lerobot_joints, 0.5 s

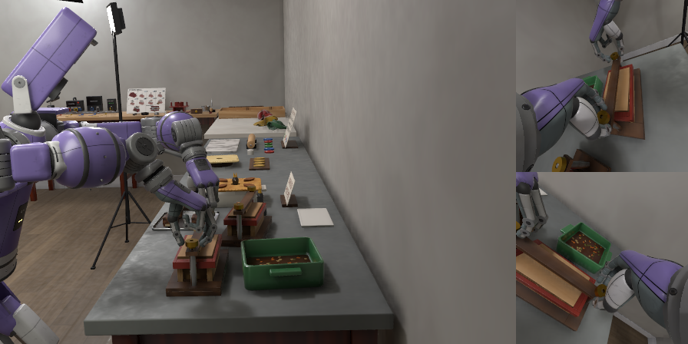R joints 134 66 -108 116 67 -62 54, 528 -252 123, -1 0 -100, 100 4 -1, 31, tips 15 24 124, 24 69 125, 6 71 126, -10 40 61. L joints 114 27 -84 95 83 -60 11, 528 -46 124, -1 1 -100, -52 86 1, 30, tips 15 -26 123, 23 -70 126, 6 -71 125, -10 -40 61. Torso joints 433. Base. Camera 678 -1327 490, 0 98 -20, 100 0 -3
{"right_j1.pos": 134.0, "right_j2.pos": 65.9, "right_j3.pos": -107.6, "right_j4.pos": 115.6, "right_j5.pos": 67.0, "right_j6.pos": -62.2, "right_j7.pos": 54.4, "right_grip.pos": 32, "right_thumb_x.pos": 14.9, "right_thumb_y.pos": 24.2, "right_thumb_z.pos": 123.9, "right_index_x.pos": 23.8, "right_index_y.pos": 68.7, "right_index_z.pos": 124.9, "right_middle_x.pos": 6.0, "right_middle_y.pos": 71.1, "right_middle_z.pos": 125.5, "right_ring_x.pos": -9.9, "right_ring_y.pos": 39.9, "right_ring_z.pos": 61.1, "left_j1.pos": 114.5, "left_j2.pos": 26.5, "left_j3.pos": -84.0, "left_j4.pos": 95.3, "left_j5.pos": 82.6, "left_j6.pos": -59.7, "left_j7.pos": 11.5, "left_grip.pos": 31, "left_thumb_x.pos": 15.2, "left_thumb_y.pos": -26.0, "left_thumb_z.pos": 123.4, "left_index_x.pos": 23.4, "left_index_y.pos": -70.4, "left_index_z.pos": 125.5, "left_middle_x.pos": 6.1, "left_middle_y.pos": -71.4, "left_middle_z.pos": 125.1, "left_ring_x.pos": -9.6, "left_ring_y.pos": -40.2, "left_ring_z.pos": 60.8, "t1.pos": 432.5, "forward.pos": 0.0, "left.pos": 0.0, "turn_left.pos": 0.0}

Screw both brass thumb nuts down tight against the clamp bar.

{"right_j1.pos": 127.2, "right_j2.pos": 65.9, "right_j3.pos": -100.6, "right_j4.pos": 96.6, "right_j5.pos": 111.5, "right_j6.pos": -56.1, "right_j7.pos": -29.2, "right_grip.pos": 25, "right_thumb_x.pos": 14.9, "right_thumb_y.pos": 27.6, "right_thumb_z.pos": 124.5, "right_index_x.pos": 23.8, "right_index_y.pos": 66.2, "right_index_z.pos": 125.6, "right_middle_x.pos": 6.0, "right_middle_y.pos": 66.1, "right_middle_z.pos": 125.5, "right_ring_x.pos": -9.9, "right_ring_y.pos": 39.9, "right_ring_z.pos": 65.6, "left_j1.pos": 113.6, "left_j2.pos": 18.2, "left_j3.pos": -83.2, "left_j4.pos": 102.6, "left_j5.pos": 53.6, "left_j6.pos": -87.9, "left_j7.pos": 76.2, "left_grip.pos": 26, "left_thumb_x.pos": 15.0, "left_thumb_y.pos": -28.6, "left_thumb_z.pos": 124.3, "left_index_x.pos": 23.4, "left_index_y.pos": -65.6, "left_index_z.pos": 125.5, "left_middle_x.pos": 6.0, "left_middle_y.pos": -70.5, "left_middle_z.pos": 125.6, "left_ring_x.pos": -9.6, "left_ring_y.pos": -40.2, "left_ring_z.pos": 65.8, "t1.pos": 431.9, "forward.pos": 0.0, "left.pos": 0.0, "turn_left.pos": 0.0}
